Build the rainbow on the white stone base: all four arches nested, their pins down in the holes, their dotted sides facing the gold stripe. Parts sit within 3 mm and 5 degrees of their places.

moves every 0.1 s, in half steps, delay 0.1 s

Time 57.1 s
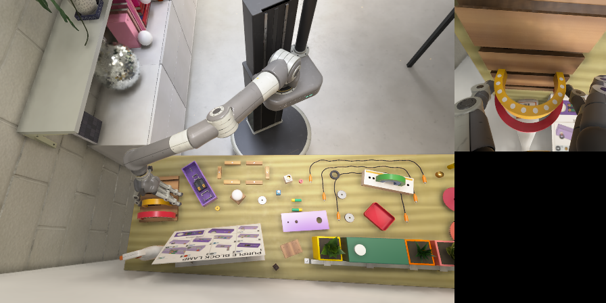C569 R380792295502587450600500505134t500420676i530621660m500578678r470625657e471714359

Rt500520505i500499501m500462503r500494505
Rt500535505i500495504m500443499r500493506
Ri500493506m500446498r500492506
Rt500540501i500492506m500444495r500492506
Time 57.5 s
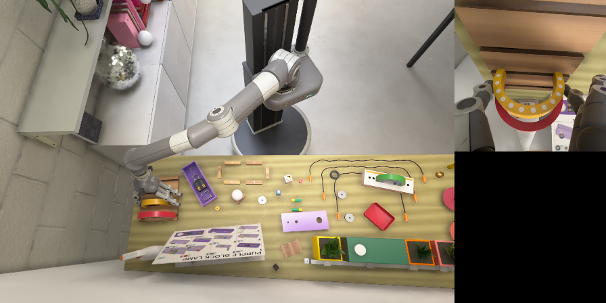C569 R380791295502587450600501505130t500419677i530618663m500573679r470619662e472714358

Rt500540501i500492506r500492506
Rt500539501i500493505r500492505
Rr500492505
R500500500499500498500i500498501m500443495r500492505
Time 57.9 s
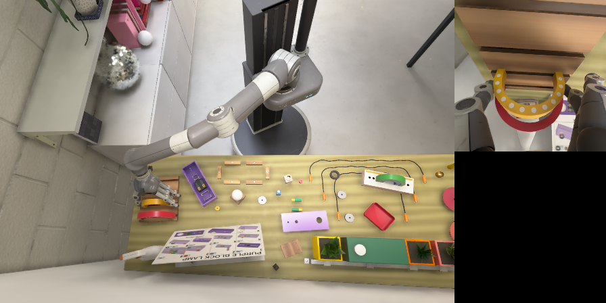C569 R380792295502587450600501505129t500421677i530609670m500574679r470609669e472714358

R500490500r500492505
R500476500t500538502i500499500r500492505
R502452499i500497502
R504436501i500495503r500496502
